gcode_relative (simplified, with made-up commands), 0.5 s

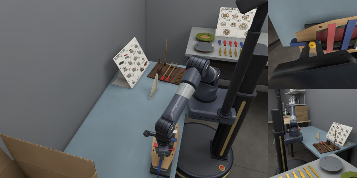R 275 553 891, 0 0 -100, 16 -99 0, 24. Base. Camera 234 1110 1788, 23 -74 -64, -97 -26 -4

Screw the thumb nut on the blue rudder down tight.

G91 G1 X-0.6 Y-0.5 Z-0.2 A0.2 B0.1 C-60.1 S0.0
